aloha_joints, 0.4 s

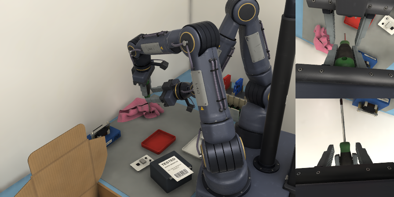R joints -57 33 -20 135 -134 52 140, 464 -30 240, 93 7 -35, -17 95 -26, 50. L joints -55 38 -39 86 18 61 24, 480 -20 265, 9 -25 -96, -17 95 -26, 32. Torso joints 579. Base. Camera -202 952 939, 49 -70 -52, -83 -55 -5
[-0.960, 0.668, -0.684, 1.495, 0.319, 1.073, 0.416, 0.29, -0.993, 0.577, -0.341, 2.352, -2.336, 0.916, 2.447, 0.45, 0.579, 0.000, 0.000, 0.000]

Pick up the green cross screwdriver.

[-0.841, 0.747, -0.630, 1.330, 0.281, 1.172, 0.234, 0.00, -1.044, 0.451, -0.317, 2.394, -2.052, 0.866, 2.395, 0.45, 0.579, 0.000, 0.000, 0.000]
